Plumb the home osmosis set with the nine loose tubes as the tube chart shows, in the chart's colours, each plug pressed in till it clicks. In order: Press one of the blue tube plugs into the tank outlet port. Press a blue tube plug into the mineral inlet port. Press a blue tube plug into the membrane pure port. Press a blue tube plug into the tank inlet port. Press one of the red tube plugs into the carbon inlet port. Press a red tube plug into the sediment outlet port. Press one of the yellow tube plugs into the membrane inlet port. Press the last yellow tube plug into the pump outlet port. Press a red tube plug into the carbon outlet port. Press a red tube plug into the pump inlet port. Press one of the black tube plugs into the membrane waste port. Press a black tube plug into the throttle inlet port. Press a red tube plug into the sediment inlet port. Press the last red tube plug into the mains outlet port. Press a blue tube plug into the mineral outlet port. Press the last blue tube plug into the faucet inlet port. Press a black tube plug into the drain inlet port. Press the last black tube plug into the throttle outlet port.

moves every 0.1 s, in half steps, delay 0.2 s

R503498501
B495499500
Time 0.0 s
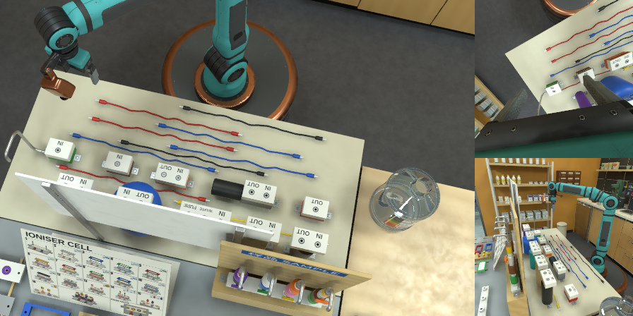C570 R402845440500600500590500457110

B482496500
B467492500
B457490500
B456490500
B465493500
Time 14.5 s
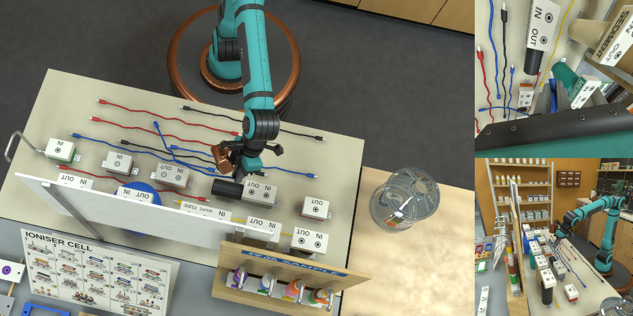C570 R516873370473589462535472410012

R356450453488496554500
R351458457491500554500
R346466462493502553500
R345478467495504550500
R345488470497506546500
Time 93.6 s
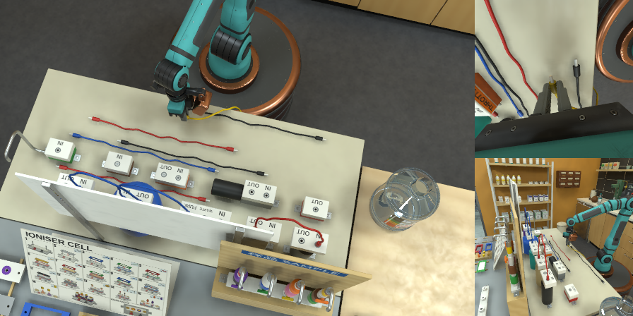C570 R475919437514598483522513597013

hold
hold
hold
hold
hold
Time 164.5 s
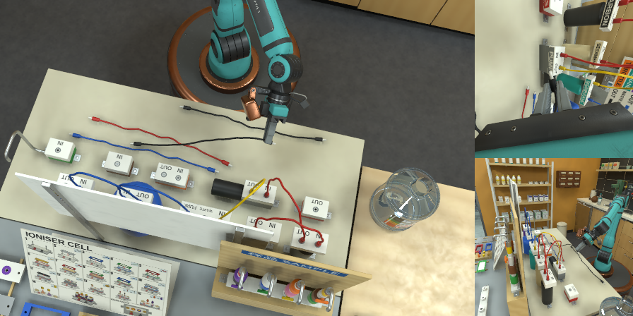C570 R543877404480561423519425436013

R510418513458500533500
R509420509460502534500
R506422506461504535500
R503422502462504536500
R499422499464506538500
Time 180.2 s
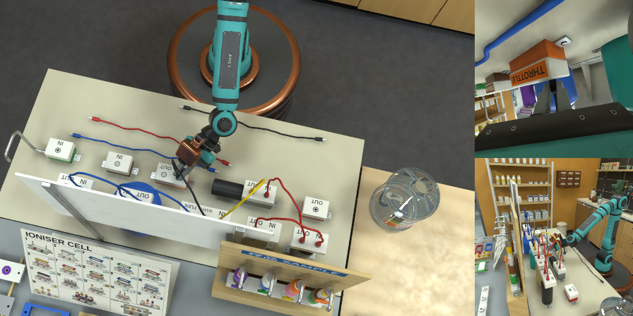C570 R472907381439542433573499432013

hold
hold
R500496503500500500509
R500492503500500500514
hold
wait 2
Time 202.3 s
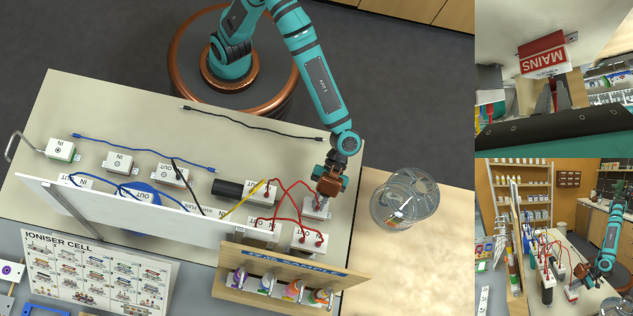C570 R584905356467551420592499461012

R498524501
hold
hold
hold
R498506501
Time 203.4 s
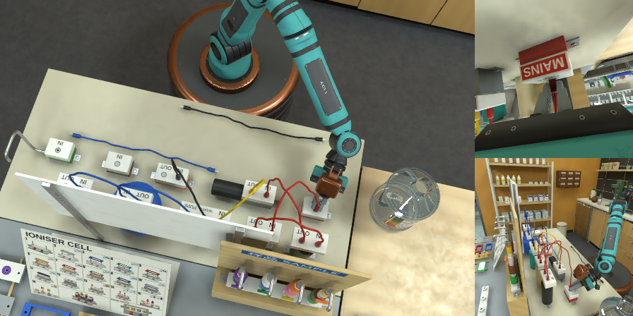C570 R584908356467551420592500461012

hold
R498494501500500500509
R498490501500500500515
hold
hold
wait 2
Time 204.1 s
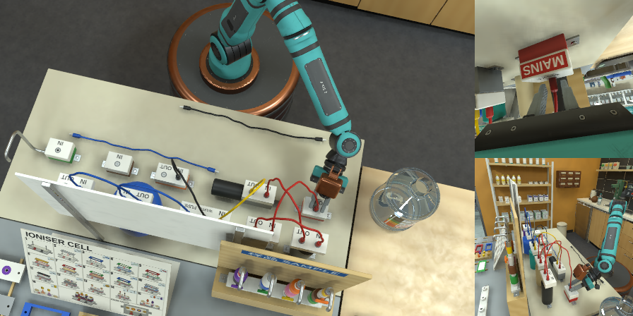C570 R584907356467551420592500461027

R498480527501508493500
R493466551502516484500
R471458575504526474500
R447464586506532469500
R423478588509534464500
R407490587512536464500
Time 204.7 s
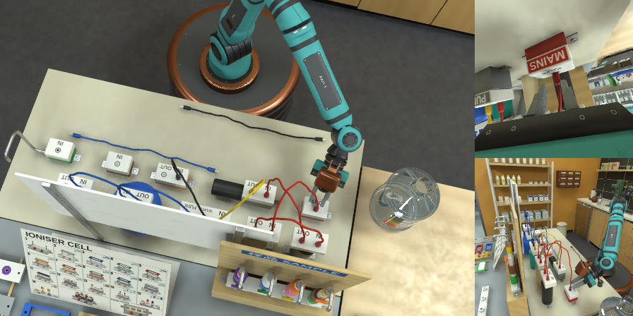C570 R583903361465554423589494455027

R398498581511534462500
R394504578513534464500
R394506572513534462500
R394508568515534463500
R398508562515532462500
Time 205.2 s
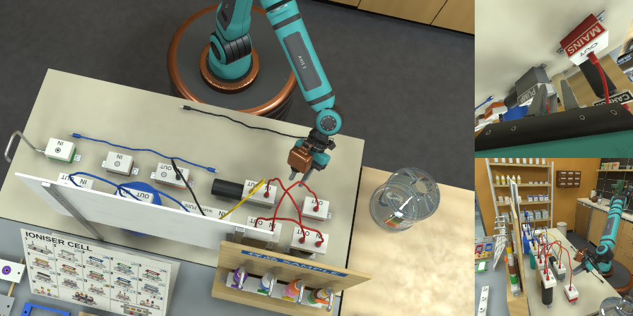C570 R565901378464567436573477435027

R402510557516530461500
R404510552518530461500
R405508549517530461500
R409508546518530462500
R411508541518528462500
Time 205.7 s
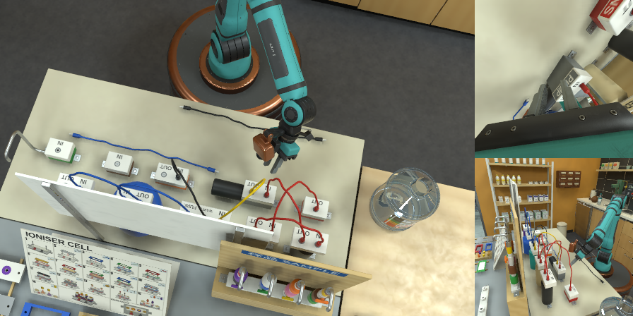C570 R545904390472582451549468419027

R414508536518528460500
R415506532518528460500
R418506528519528460500
R421506526518528461500
R423506522520528461500
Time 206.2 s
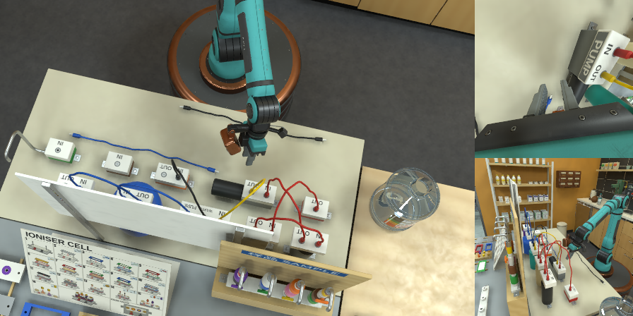C570 R525906398490594467520470407027

R425506518519528462500
R429506513519528461500
R432504504517528462500
R438500496517530464500
R443500488515532463500
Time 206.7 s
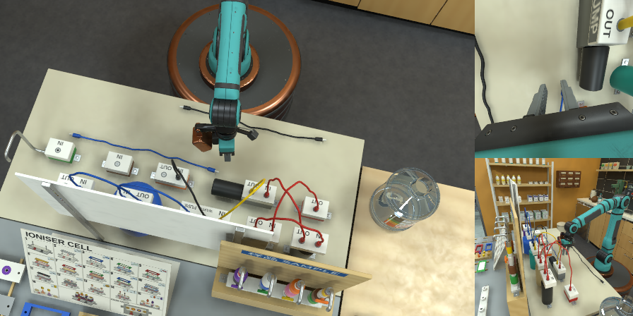C570 R512908401509597479497479402027

R453500478514534464500
R462506468512536467500
R476524467510534471500
R485540471508528477500
R493536481504518486500
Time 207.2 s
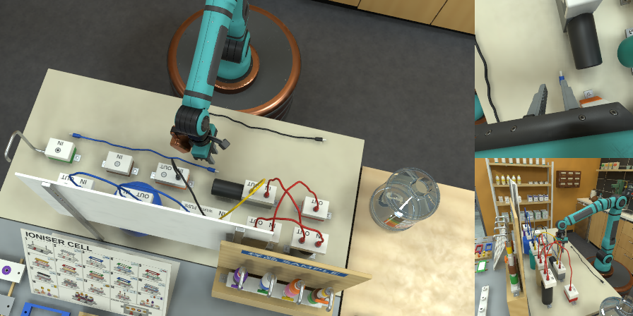C570 R500909397531594484469494405027

R497522493502510493500
hold
R501500502
hold
hold
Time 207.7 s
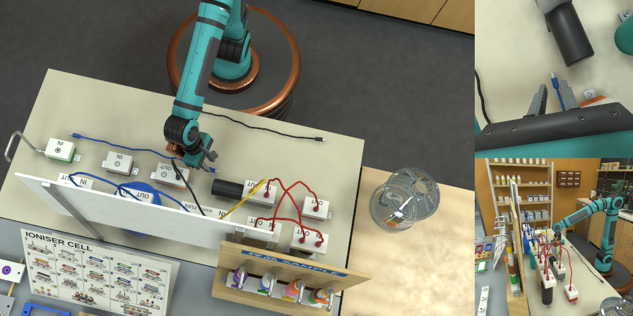C570 R499914394537591483459500409027

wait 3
R503514501500508500496
R503530501500516500500
R503544501500516500500
R503544501
R501536502
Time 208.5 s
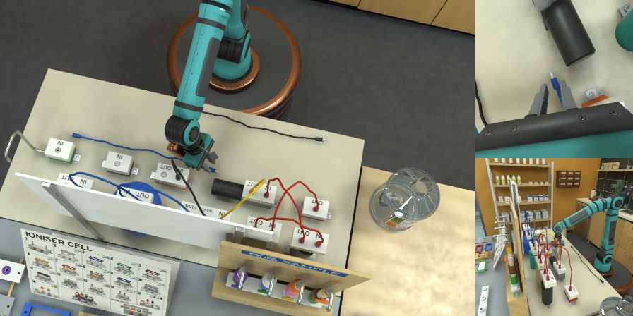C570 R499918394536591481454500411023

R501526502
hold
hold
hold
R498498501500500500477
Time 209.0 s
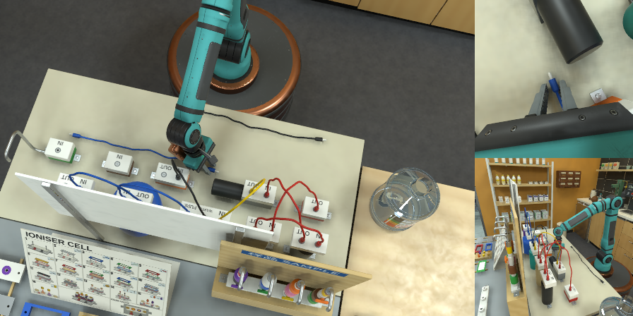C570 R500923394536591480452500412023

hold
hold
R501498502
R501498502
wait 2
R498478501490500510500
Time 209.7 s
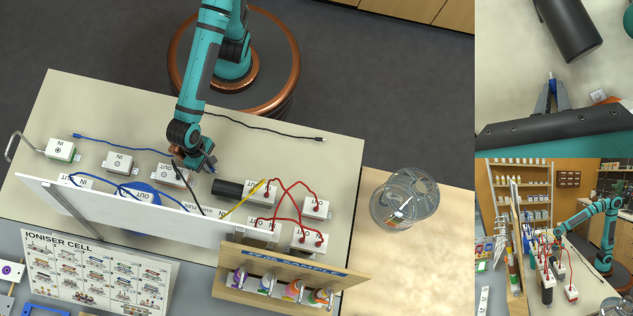C570 R500924394536591480452500412012

R496456500479498520500
R491438500472498531500
R487432500467498536500
R482436500465500537500
R479436499466500538500
R476434501466500538500
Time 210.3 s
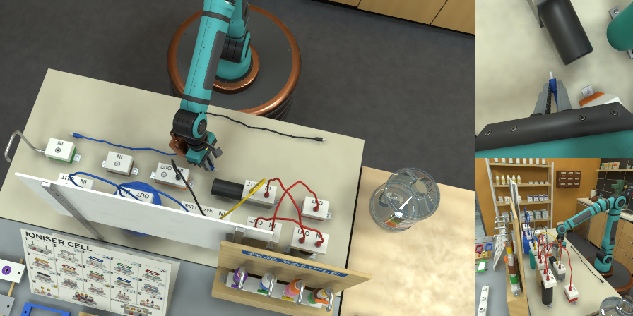C570 R498916394523592469454483413012

R475432504466500539500
R474428506466500539500
R471424509468502540500
R467420510468502541500
R466416513467504540500
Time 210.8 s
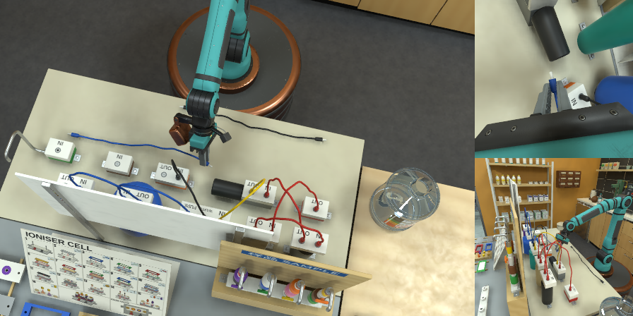C570 R494904394500586449464452420012

R463410515469504541500
R462404519469504542500
R461400520471506542500
R459398522472506543500
R454392523472508543500
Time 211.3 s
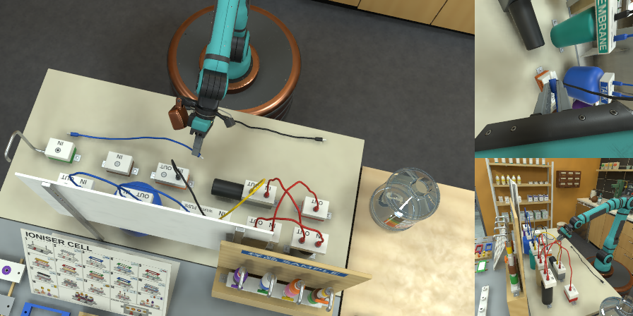C570 R487887396477570432479429433012

R450390523473508545500
R445386525475510545500
R442384526476512546500
R436380527478512546500
R430380525482514547500
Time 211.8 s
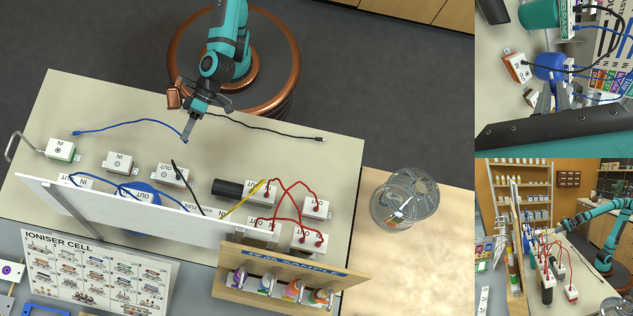C570 R476865401454544423502414449012

R420382524485516548500
R412386522490516549500
R403398516495518548500
R393410509501518548500
R382430498510518547500
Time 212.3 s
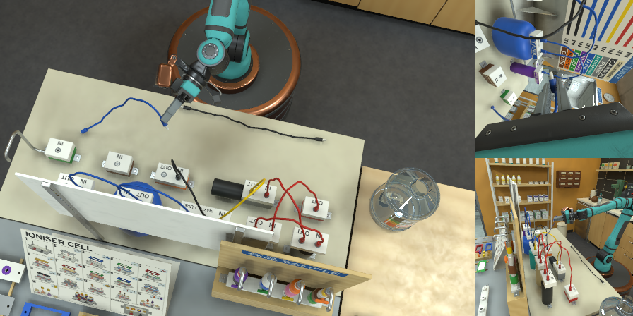C570 R461842405437519424525413457012

R375448488517518545500
R371474477527516540500
R370494466533514535500
R375516454540510530500
R380532445544508525500
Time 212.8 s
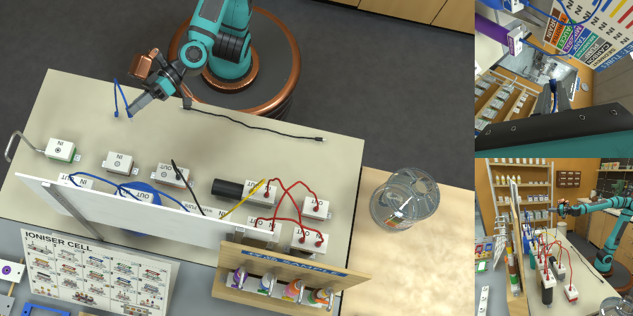C570 R438831403426506433544429445012

R385546436545504520500
R392556427547502518500
R401564421547498514500
R408570415546498511500
R415574412546494507500
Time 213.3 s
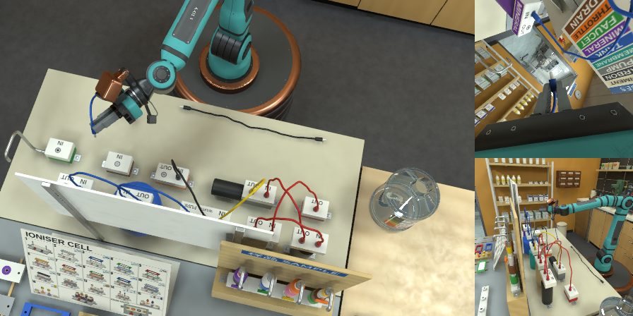C570 R417837392423512438551453428012

R421578410544494506500
R430580414543492505500
R443578420542490502500
R455572435540490501500
R466562450539490500500
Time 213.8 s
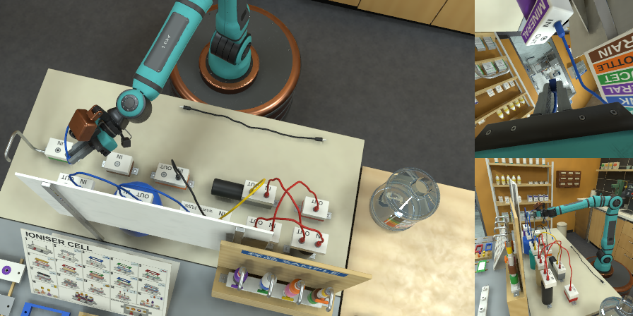C570 R399852375423527441555481419012

R480542469527492500500
hold
R500506497
hold
hold
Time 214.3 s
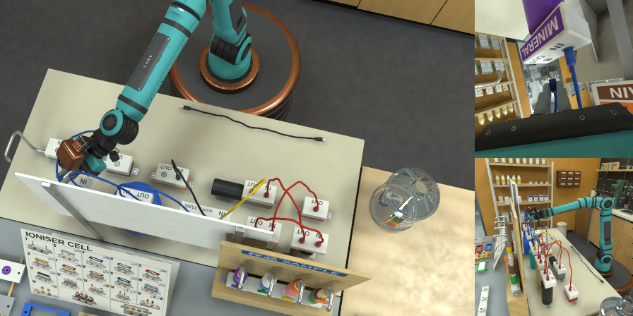C570 R392864364427540445560499420012

hold
hold
hold
hold
hold
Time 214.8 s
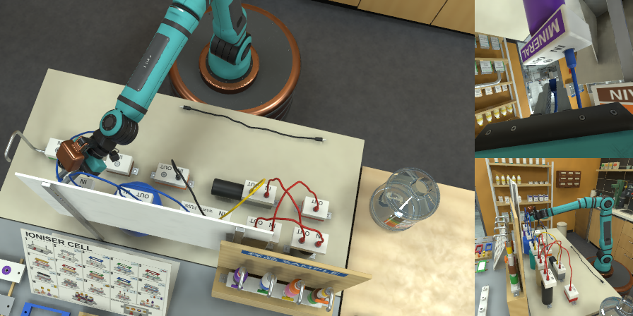C570 R393865365427540445560500420012

hold
hold
hold
hold
hold
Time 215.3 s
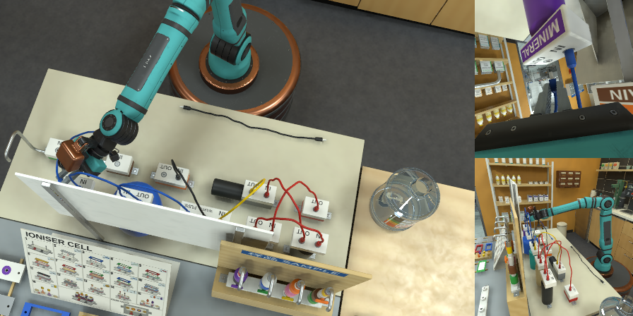C570 R393865365427540445560500420012

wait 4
R499508502502500501500
R499520502
R499526502
R499526502502500501500
R502524501
R502524501
R502526501
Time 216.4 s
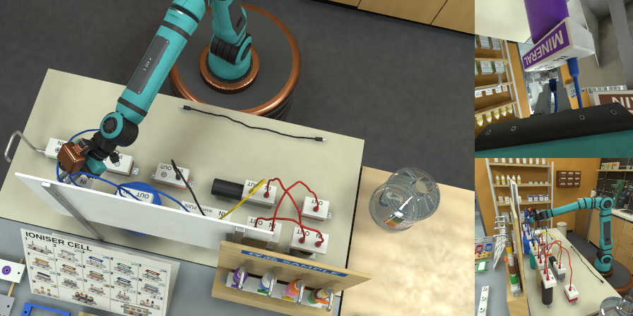C570 R392869364427540445560501420012

R502526501
R500528503
R500526503
hold
hold
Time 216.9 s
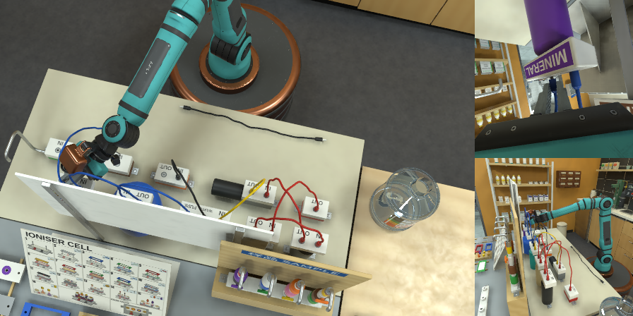C570 R392872364426539445560501420012

hold
hold
hold
R499508502
R500502503
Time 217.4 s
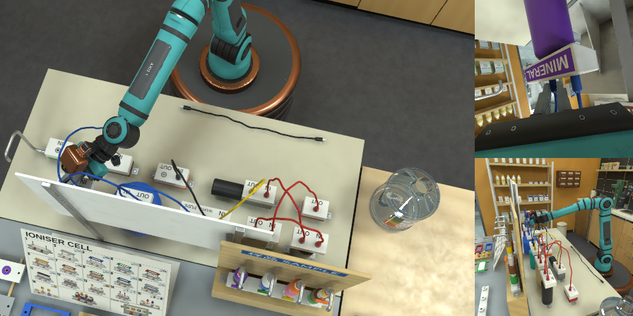C570 R392874364426538444561501420012

R500500503
hold
hold
hold
R500496503500500500509
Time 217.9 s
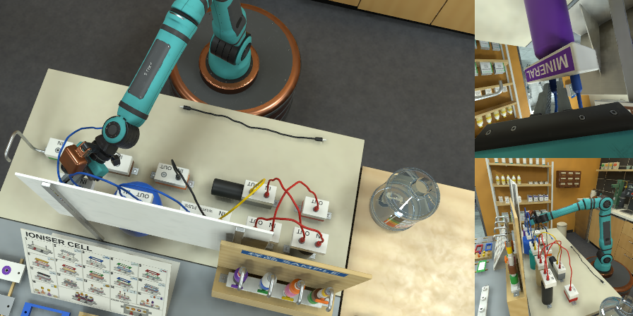C570 R392874364427540445560501420012

R500492503500500500515
hold
hold
R502494501
hold
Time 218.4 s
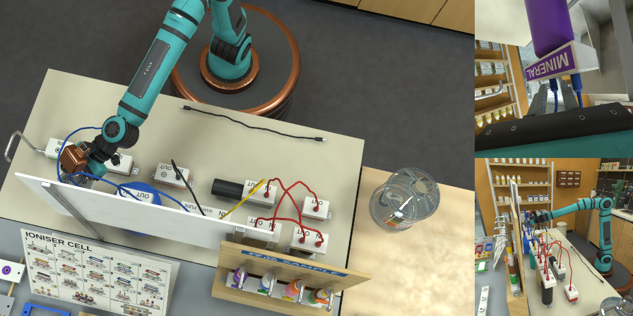C570 R392873365427540445561501420027

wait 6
R517484511
R531470521
R551450536
R564442548501500498500
R577448564505500494500
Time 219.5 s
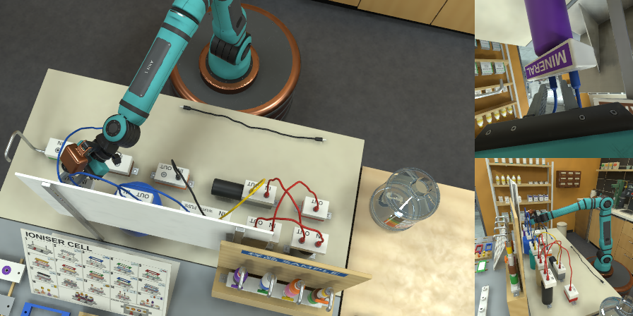C570 R395870366427540445560501420027

R589464578510500490500
R585498590518494483500
R572532597525490477500
R553554596530482470500
R538562594532478469500
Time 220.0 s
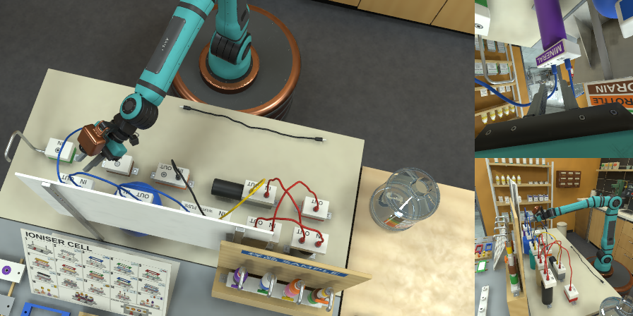C570 R410864380430547447561502421027

R528558591533474470500
R524552588531470471500
R519548587529468472500
R515548588526464472500
R511546589524462473500
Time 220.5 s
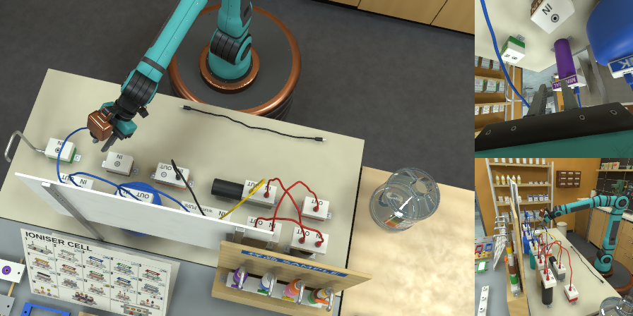C570 R417876398449570450574505432027

R507544589523462474500
R502542592520460473500
R500544597519460474500
R494544604515458473500
R489546610512458474500
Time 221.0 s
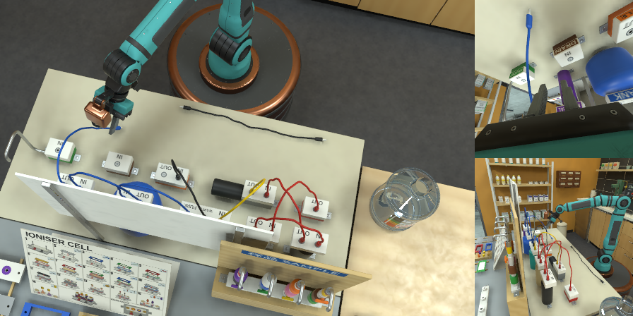C570 R418884414473584452587501451027

R481548610510458476500
R478554601505462479500
R480560573504468484500
R485564541501474487500
R491548516
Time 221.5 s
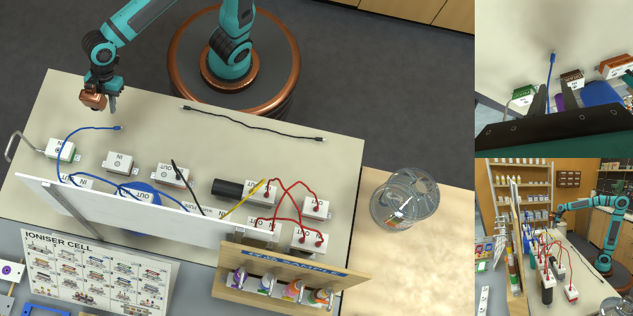C570 R415894435501589455597488477027

hold
R500508502
hold
hold
hold
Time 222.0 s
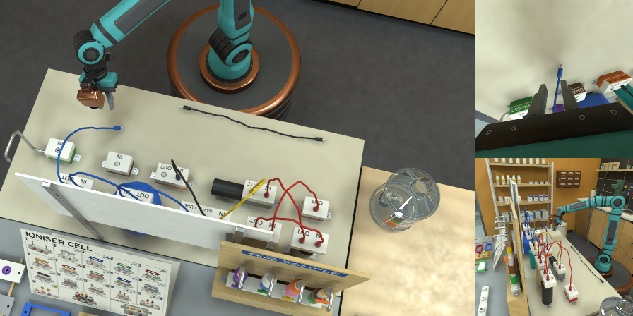C570 R413902439511589456598483488027

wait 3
R510516497497506492494
R519536492494512485500
R525548487491518475500
R524548486488522471500
R524544488486522468500
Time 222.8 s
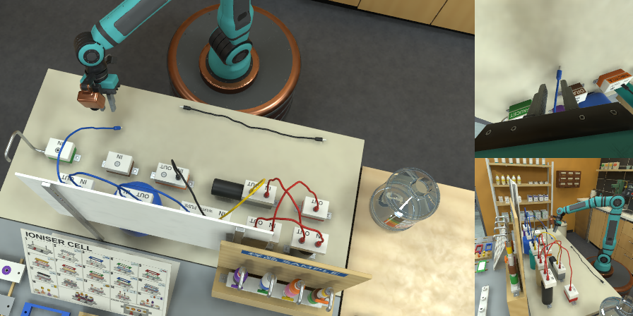C570 R415907438514587454596476484024

R522542486488522468500
R517538478489520472500
R512534466493516479500
R507528460494510487500
R504524459
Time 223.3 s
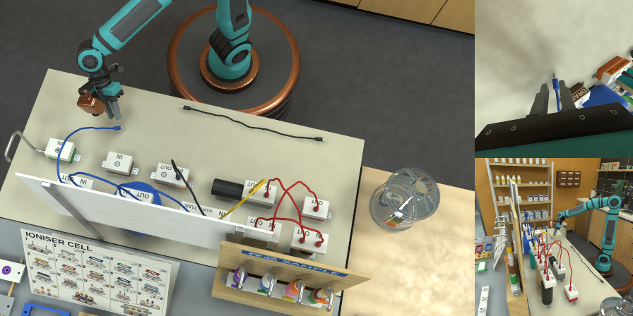C570 R419915435523580445586457474021

R502516468
R501510477
hold
hold
hold
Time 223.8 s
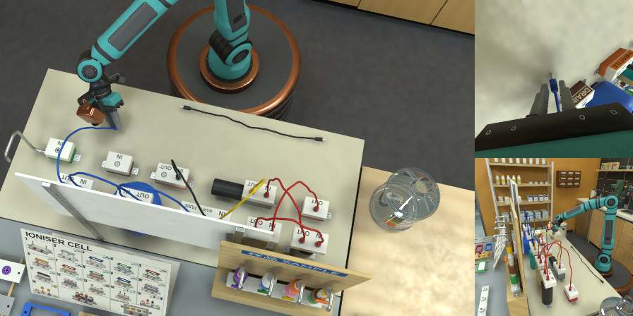C570 R419920428525578443584453472021

R503498501500500500479
hold
hold
hold
hold
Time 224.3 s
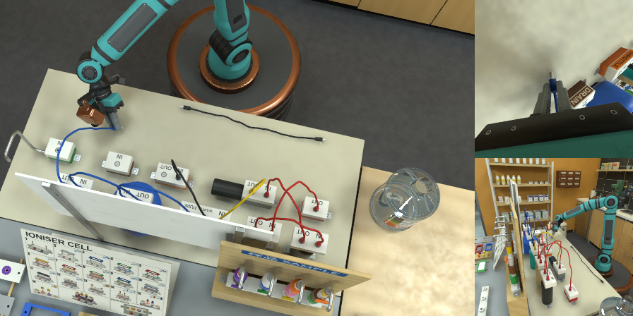C570 R419920428525578443584453472013

hold
R497478511497500505500
R489460516492502509500
R468438504485502518500
R444430482479504526500
R422430457477504532500
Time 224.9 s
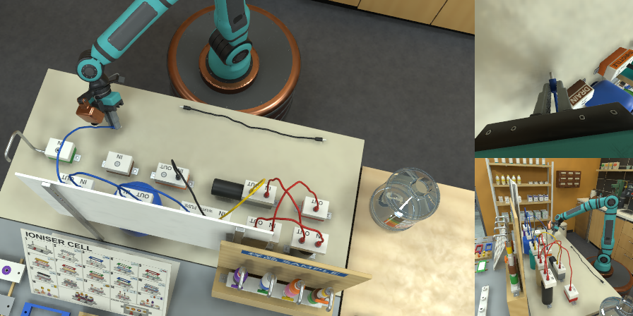C570 R418916429523578441585454473013

R410434441473504535500
R403440434473504539500
R399444432473504540500
R394448432473504542500
R393454431475504541500
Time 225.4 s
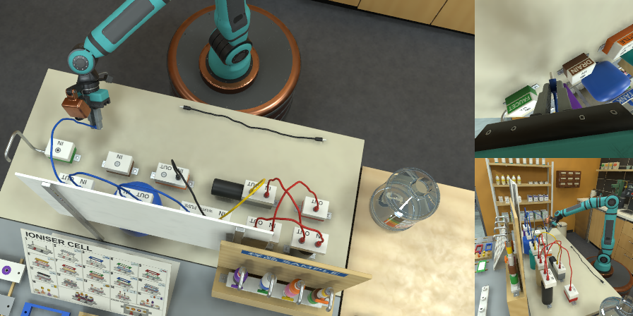C570 R402904420505570429593470477013

R395462436476504540500
R401474442478504538500
R419494456481504533500
R438512469485502526500
R464516483492502518500
